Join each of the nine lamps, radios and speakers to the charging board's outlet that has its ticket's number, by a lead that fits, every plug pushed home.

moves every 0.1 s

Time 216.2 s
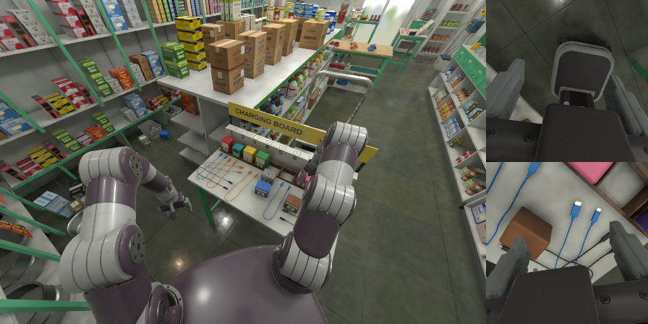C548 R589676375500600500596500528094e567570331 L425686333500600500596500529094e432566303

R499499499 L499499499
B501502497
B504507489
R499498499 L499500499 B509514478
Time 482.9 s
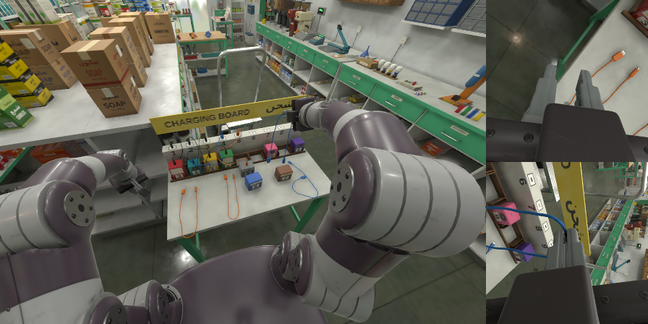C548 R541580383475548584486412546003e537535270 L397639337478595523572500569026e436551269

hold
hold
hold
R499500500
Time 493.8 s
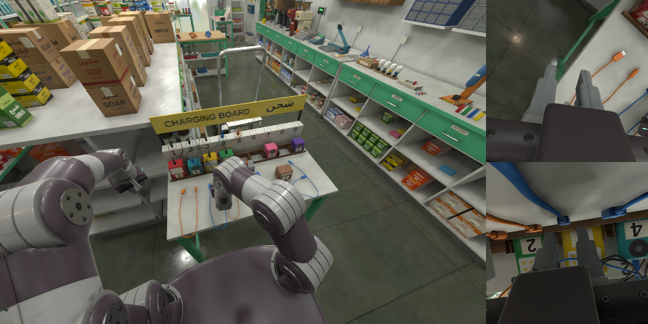C548 R466686383476549584404500472024e493592319 L397638337478595523572500569026e436549269

R501507500
R501504499
R501503499
R500502499
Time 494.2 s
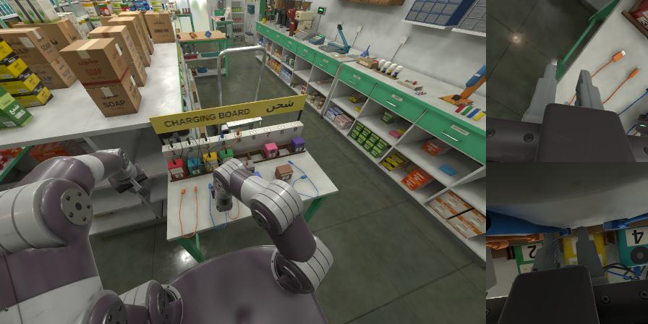C548 R466690383476549584404500472024e493595320 L397638337478595523572500569026e436549269

hold
R501502499
R501502499499500500477
hold
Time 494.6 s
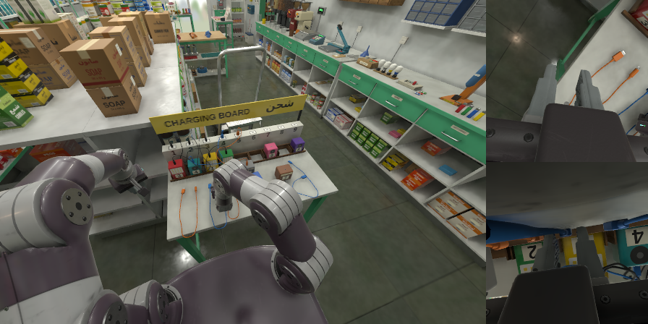C548 R466690383476549584404500472023e492595320 L397638337478595523572500569026e436550269

hold
R502502499500500500500
hold
hold
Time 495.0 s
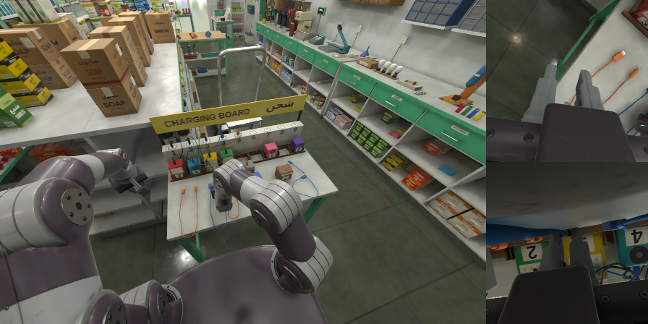C548 R466690383476549584404500472012e493595320 L397638338478595523572500569026e436550270

R503496496
R505489492e505489491 L501499499500500500524
R508478488499503501500e510481483 L501499499499501501500e500499502
R515472487499508503500e512475479 L501500499498503502500e499498504
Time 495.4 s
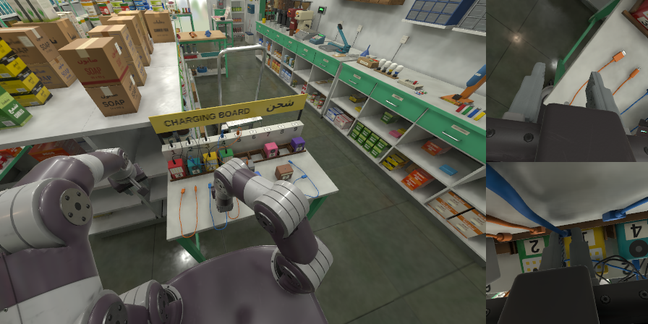C548 R468685380477550584403499474012e495590316 L397638337478595522572501569050e436549269

R530469491497518506500e515473479 L500504502494510506500
R544471496495529510500e517473482 L498509505489517510500e499505517
R554475503493540515500 L496514508484527516500
R559479507492548520500 L495519510479535521500
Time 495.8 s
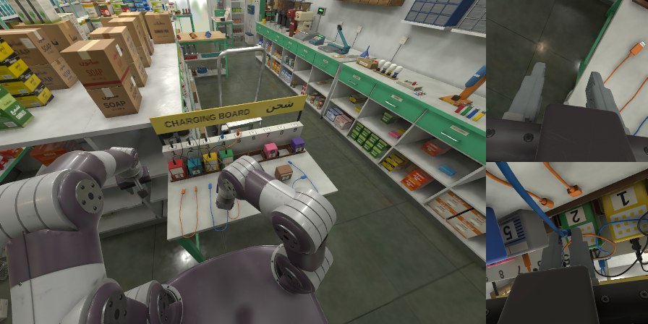C548 R485674379502554584402483513012e502580310 L396643340469594514586521547050e435552277

R555483506493550523500 L497522511476540523500
R548483504494551525500 L499522512476543525500
R538484500495551527500 L504523512477545525500
R527485497497550529500 L509523513478545525500
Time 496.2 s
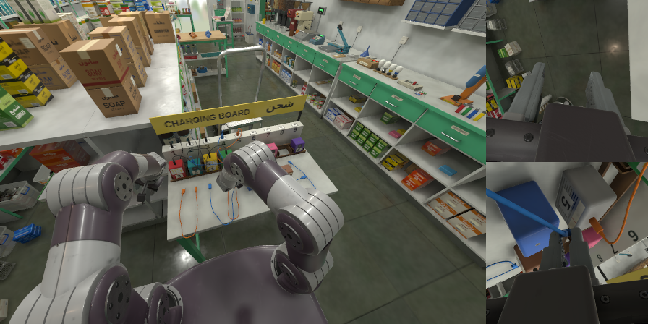C548 R503668380531567567439460568012e507570312 L395652344447585509584553487050e439560287

R518485494498549530500 L516523515479545526500
R510486492499548530500 L523524517480546526500
R503487490501547531500 L532524520481547525500
R497488488502547532500 L539524521482548525500
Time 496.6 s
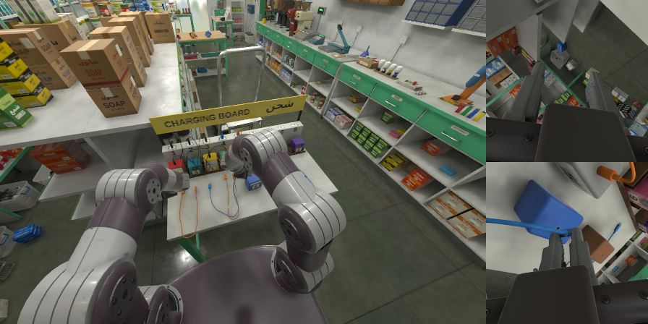C548 R510662377534586538528452583012e513562314 L404664352430565530521559422050e446571292

R494489486503547533500 L547523523484548525500
R492491485504546533500 L555524525485548525500
R492494486505543531500 L562523528486549524500
R493497487505540528500 L567523530488550524500
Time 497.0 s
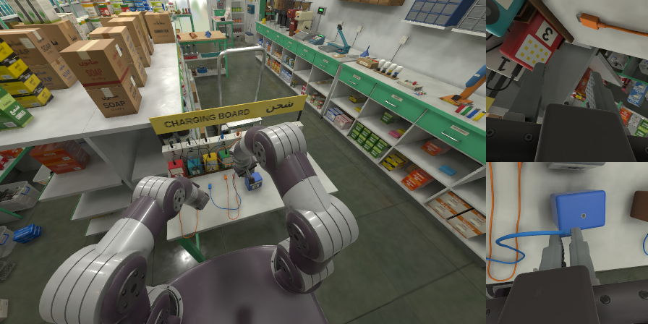C548 R507659372515595528584473547012e520556310 L423673362439553559453537419050e455582296

R495498489504531522500 L566521529490547521500
R497499493503521516500 L560519526492542518500
R499500496501511509500 L547514519495533513500
R500501498500505503500 L532509513497523508500
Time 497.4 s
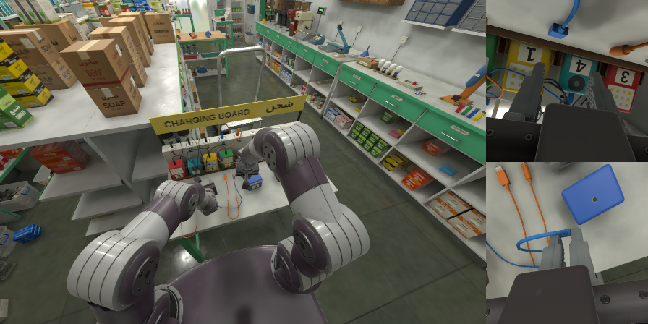C548 R505659369498595530600500507012e523554306 L450682375473550582406503467050e460591299

L516503506499512504500
L505500501499505501500
hold
L500499499
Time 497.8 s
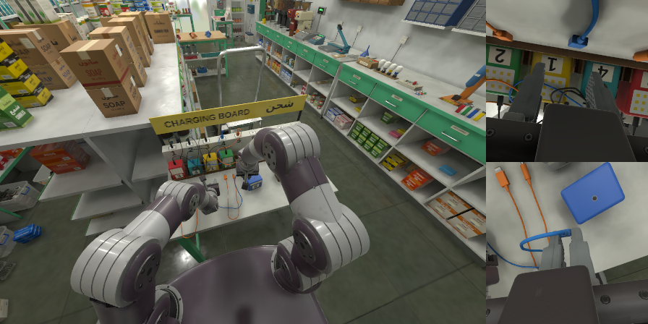C548 R505659369498595530600500506012e524554306 L455684377480551584403500478050e460592299

hold
hold
R499499499
hold
hold
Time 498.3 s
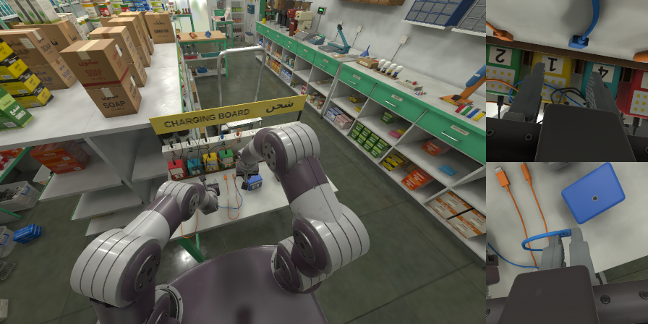C548 R505659369498595530600500506012e523554306 L455684377481551584403500478050e460592299

hold
L499502499501501500479
L498505498501503500500
L497509498501504500500e493509498
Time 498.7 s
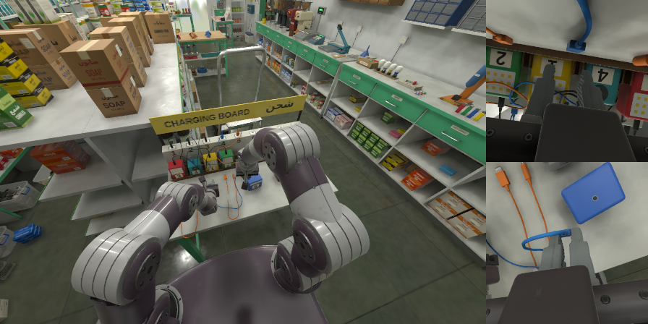C548 R505659369498595530600500506012e523554306 L454685376482550585402500480029e459593299

Re500499501 L497511498500505500500e492514495
R500498498 L498512498e494513496
Re500498500 L498509499501502500500e497512498
R500500499e500500500 L499508498e498510498
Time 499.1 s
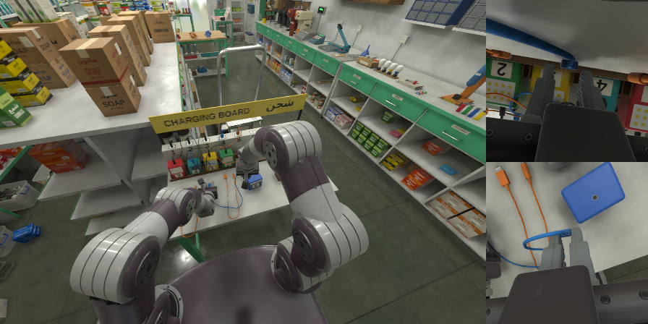C548 R505657368498595530600500506012e524552306 L453689376486550586401500484029e457597298

Re500498503 L500504499e499506498
L500502499e500503499
L500502499e500502500
Le500501501
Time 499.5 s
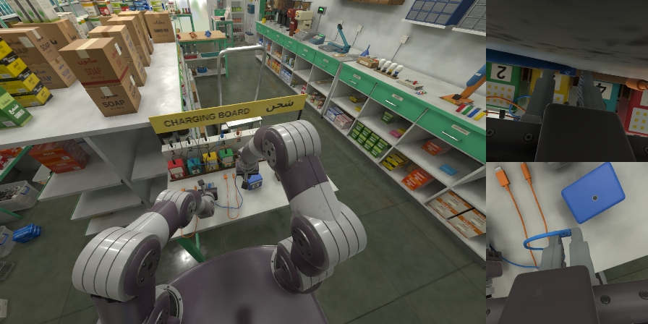C548 R505658369498595530600500506012e523552307 L453690376487549586401500485029e456599297

hold
hold
hold
L500500499500500500471
hold
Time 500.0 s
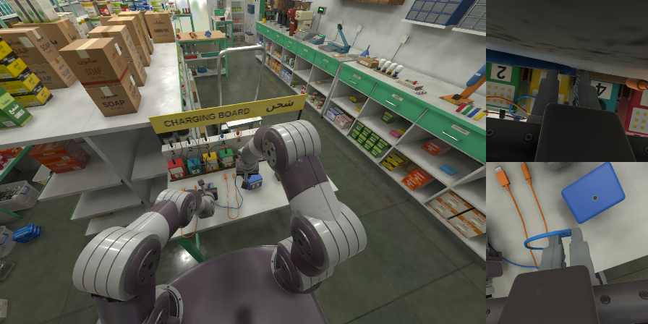C548 R505658369498595530600500506012e523552307 L453690376487549586401500485021e456599298

hold
hold
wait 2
L501495496
L501489492500499499500
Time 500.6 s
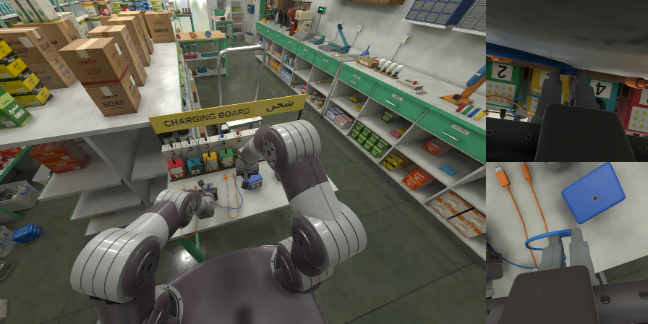C548 R505658369498595530600500506012e523552306 L453689375487550586401500485016e456598297

L499481486500497498500
L494476481501493497500
L483473478503483492500
L471472477505473487500
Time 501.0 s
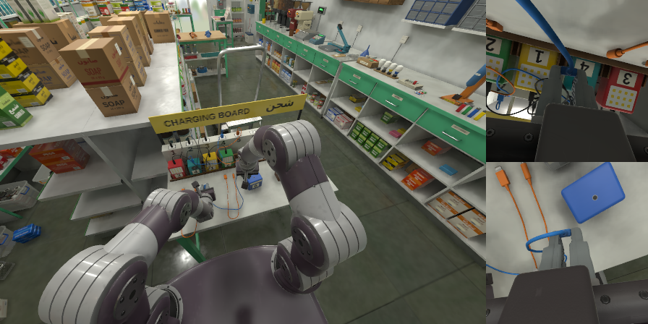C548 R505658369498595530600500506012e523552307 L450681368479549585404507473016e457589292

L460473477506463481500
R499497499 L453474477508455476500
R498494499501499500500 L452474478510452473500
R496490499 L456474479512451472500
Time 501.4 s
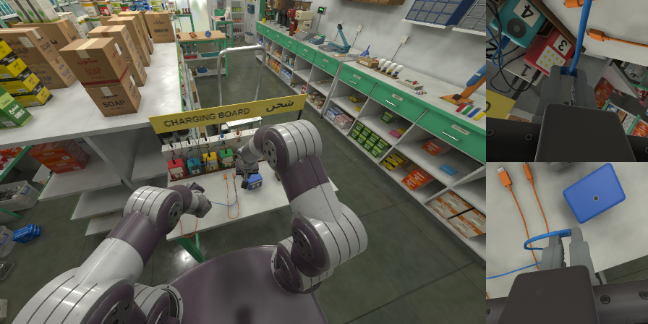C548 R504656369498595531600500507012e523552306 L430668357446554565452545424016e456578286

R494486498500498500500 L463474481513452471500
R492483498500498500500 L470474483513453471500
R491481498500498501500 L478473485514454470500
R491480498500497501500 L486473488515454469500
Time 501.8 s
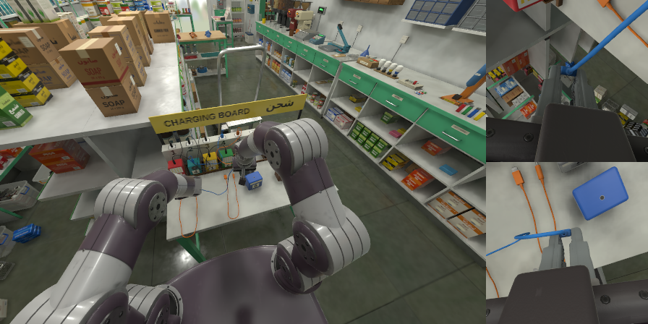C548 R501650368497595531600500509012e524549303 L419659351437567540521564426016e452567284

R491479498500497500500 L494473490516455468500
R491479498500498500500 L502473493517456468500
R491480498500498500500 L509473494517457467500
R492482498500498500500 L515473496517458467500
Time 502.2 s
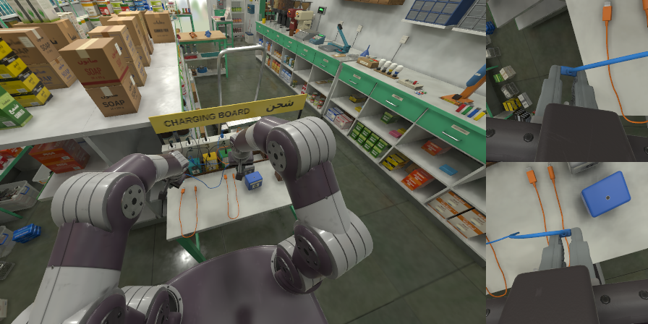C548 R498641368496595531599500513012e524546299 L420648348454586522583551477016e447557280

R494485498500498500500 L520474497517460468500e492480485
R496488499 L522476498516464469500
R498493499 L519481499513471474500
R499497499 L514487500509480482500
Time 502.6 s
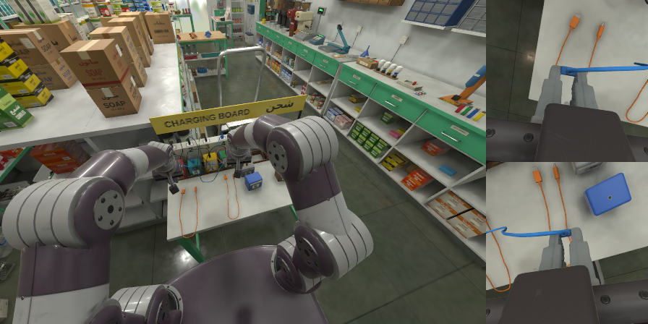C548 R495638368495595530599500515012e524545298 L429639348482595526593507537016e445551273

L508492500505489490500
L503496500502495495500
hold
hold
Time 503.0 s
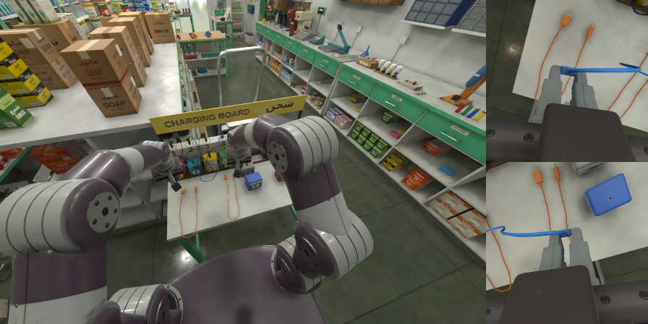C548 R495638368495595531599500515012e524545298 L430638348487595528590500543016e445550271

hold
hold
hold
hold
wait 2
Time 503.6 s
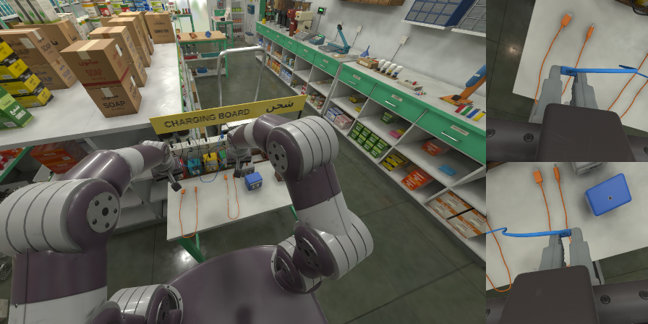C548 R495638368495595531599500515012e524545298 L430638348487595528590500543016e445550271

B501496500
B501488500
L502499499 B502479500
R504500500 B504471500
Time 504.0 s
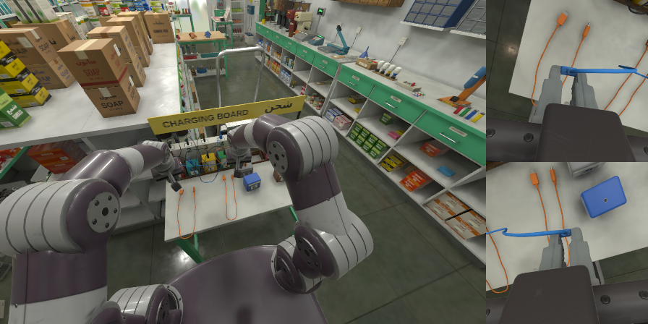C548 R496637368496595531599500515012e526545299 L431638348487595528590499543016e446550272

B505463500
B505456500
B506449500
B507443499
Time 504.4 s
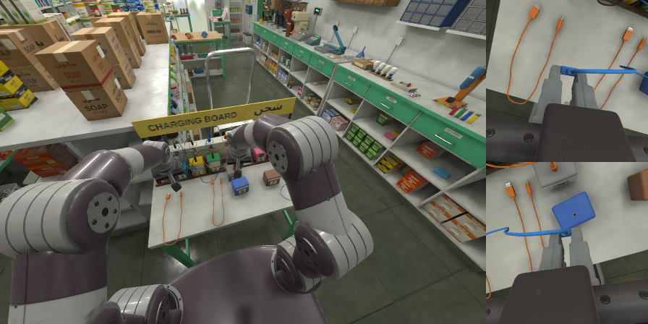C548 R496638368495595531599500515012e525545298 L431638348487595528590500543016e445550271

B508438499
B508435500
B508433500
B508430500
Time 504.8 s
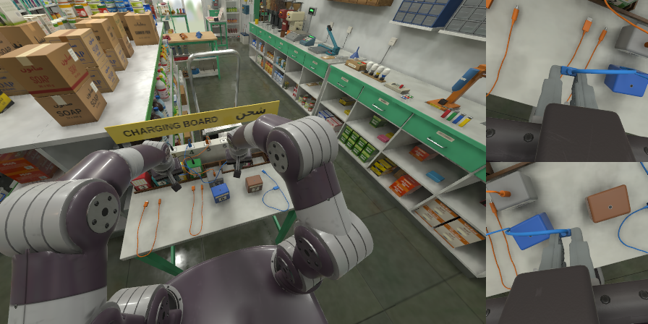C548 R495638368495595530599500515012e524545298 L430638348487595528590500543016e445550271

B509429500
B509430500
B508432499
B508434499
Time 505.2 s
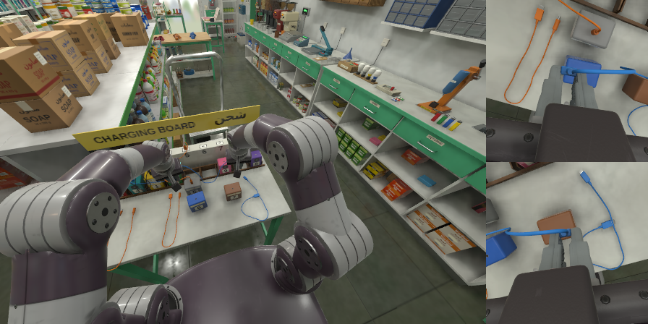C548 R495638367495595530599500515012e527545299 L430638348487595528590500543016e448550272

B508438500
B507443500
B506449500
B505455500
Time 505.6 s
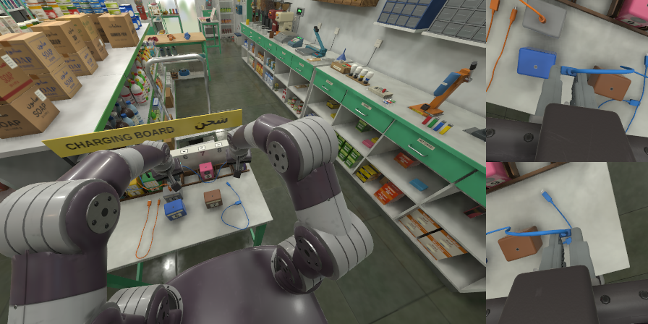C548 R495638367495595530599501515012e524545298 L430638348486595528590500543016e444550271

B505462500
B504469500
B503478500
B501487500
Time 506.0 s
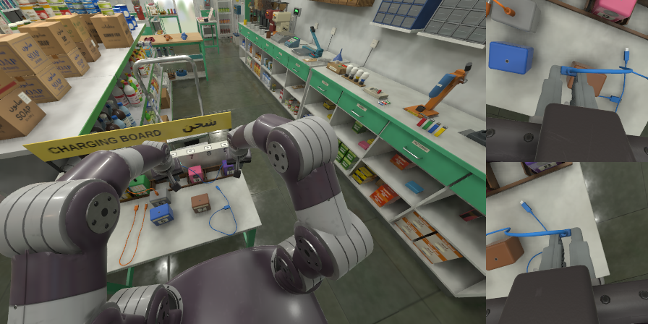C548 R495638367495595530599501515012e523545297 L430638348486595528590500543016e443550270

hold
hold
hold
hold
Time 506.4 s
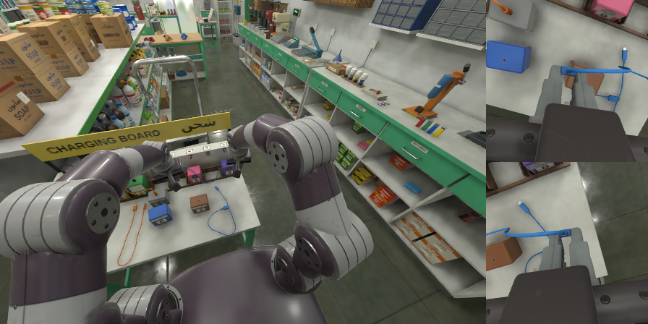C548 R495637368495595531599500515012e525545298 L430638348487595528590500543016e445550271

hold
hold
hold
hold
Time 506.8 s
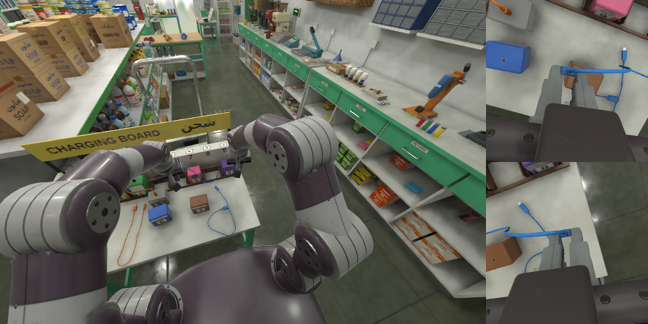C548 R495638367495595531599500515012e524545298 L430638348487595528590500543016e444550271

hold
hold
hold
hold
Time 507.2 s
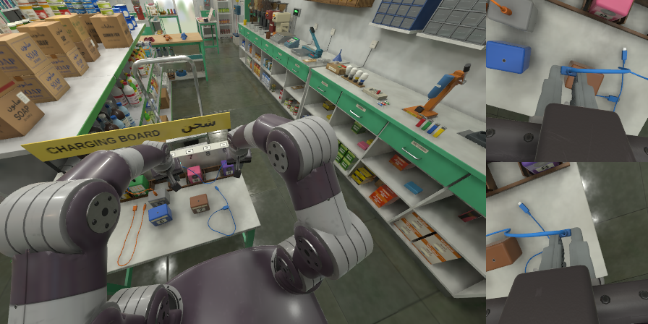C548 R495638368495595531599500515012e524545298 L430638348487595528590500543016e445550271

R493499513503498501500e500501500 L510500511502503501500e502499509
R485500530507495501500e491510516 L520501524504506502500e505502516
R478509549510493502500e485517530 L524502530504507502500e507506518
R473520560513492503500 L523502528504507501500e507507517
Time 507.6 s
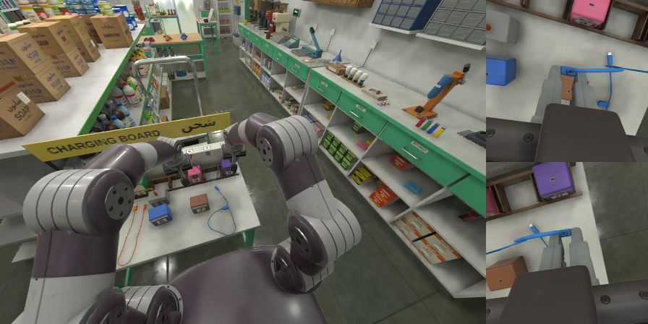C548 R488640383491591539598500522012e520549305 L438639358486593533593501536016e446551277

R474536557512492503500 L514501517503505500500
R478547546510494503500 L505499505
R488548525507497502500 L501498499
R496541508
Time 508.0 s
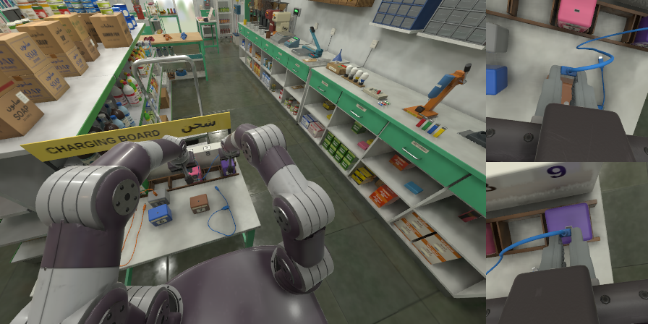C548 R481658399486587548596500529012e513565321 L440639360488593535594500533016e448552278

R500523500
hold
hold
hold
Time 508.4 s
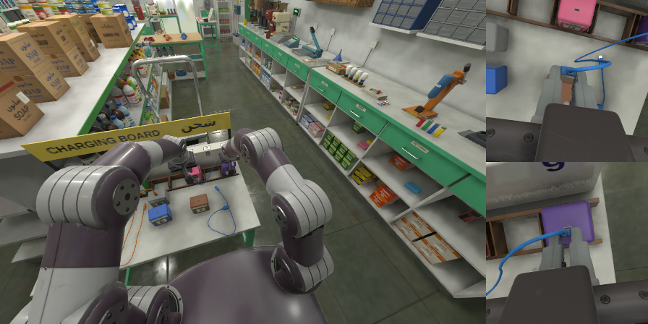C548 R481664399485586549596500529012e512569323 L440639360488593535594500533016e448552279

R500500499
hold
hold
hold
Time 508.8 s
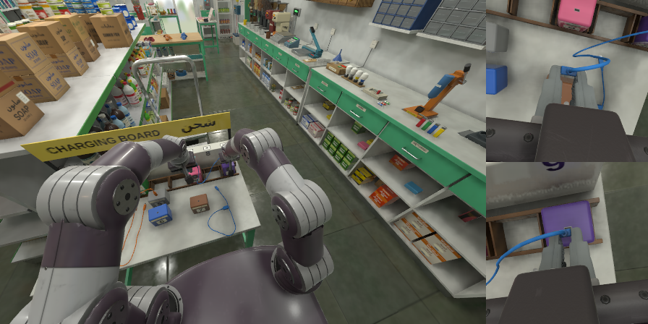C548 R480664399485586549596500529012e512569323 L440639360488593535594500533016e448552279

R500501499
R500503500
R500504501
R500504501
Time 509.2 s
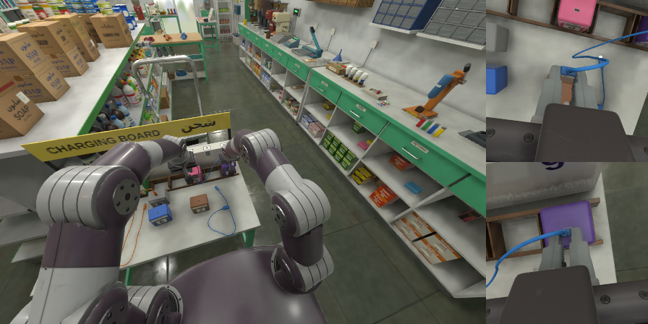C548 R480665400485586549596500529012e512570324 L440639360488593535594500533016e448552279

R500504501
R500504500
R500504499
R500504499
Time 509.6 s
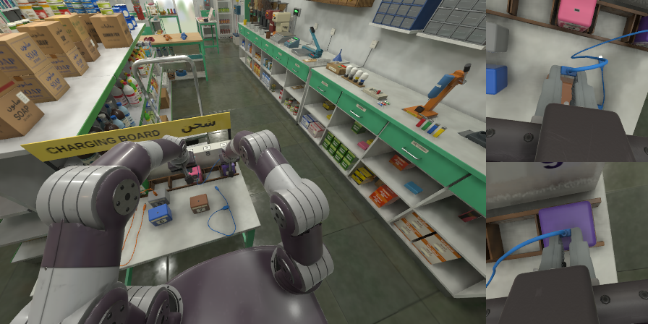C548 R480668400485586549596500529012e511572325 L440639360488593535594500533016e448552279

R500505499
R501505499
R501507498
R501508498
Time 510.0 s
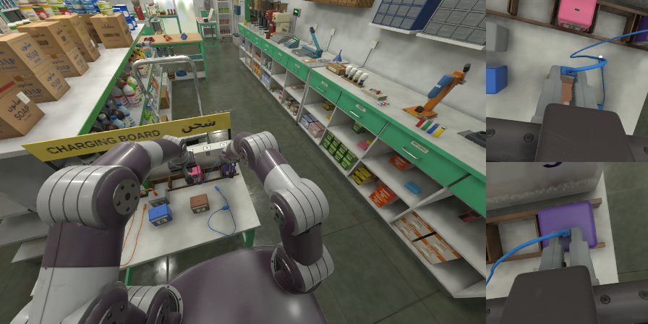C548 R480669401485585550596500529012e511573325 L440639361488593535594500533016e448552279

R501509498
R501510498
R501508498
hold
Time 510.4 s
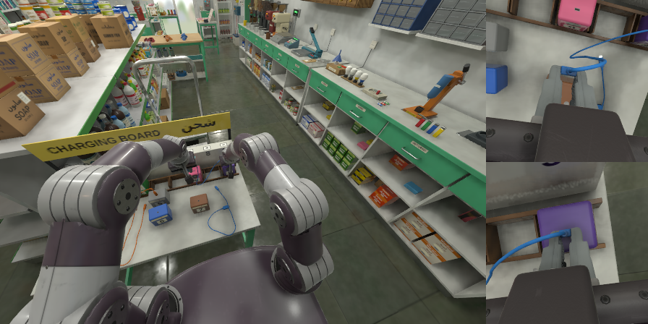C548 R480670401485585550596500529012e511574326 L440639361488593535594500533016e447552280

R501506498
R501505498
R501504498
hold
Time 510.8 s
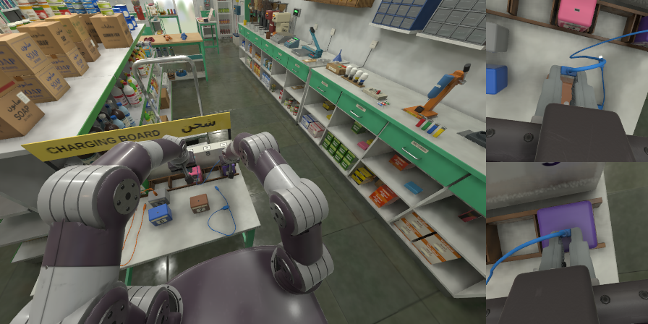C548 R480669401485585550596500529012e511574325 L440639361488593535594500533016e447552279

hold
R501502498499500500515
R501500498
hold
